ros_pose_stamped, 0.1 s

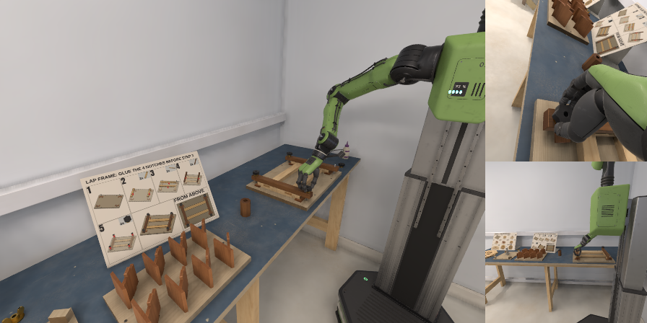R 282 -388 88, 0 0 -100, 97 -23 0, 28, tips 15 25 124, 24 68 125, 5 69 124, -10 40 62. Base. Camera 1039 111 567, -57 -73 -37, -78 62 -3
pose: {position: {x: 0.2819, y: -0.3883, z: 0.0882}, orientation: {x: -0.783, y: -0.622, z: 0.001, w: 0.001}}
gripper: {position: 0.0282}
thumb: {thumb_x: 0.0151, thumb_y: 0.0253, thumb_z: 0.1238}
index: {index_x: 0.0237, index_y: 0.0684, index_z: 0.1251}
middle: {middle_x: 0.0050, middle_y: 0.0686, middle_z: 0.1245}
ring: {ring_x: -0.0101, ring_y: 0.0403, ring_z: 0.0616}
base: {forward: 0.0000, left: 0.0000, turn_left: 0.000}

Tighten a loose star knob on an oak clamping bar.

pose: {position: {x: 0.2824, y: -0.3895, z: 0.0880}, orientation: {x: -0.808, y: -0.590, z: 0.001, w: 0.001}}
gripper: {position: 0.0129}
thumb: {thumb_x: 0.0192, thumb_y: 0.0634, thumb_z: 0.1068}
index: {index_x: 0.0211, index_y: 0.0476, index_z: 0.1182}
middle: {middle_x: 0.0050, middle_y: 0.0490, middle_z: 0.1165}
ring: {ring_x: -0.0101, ring_y: 0.0408, ring_z: 0.0586}
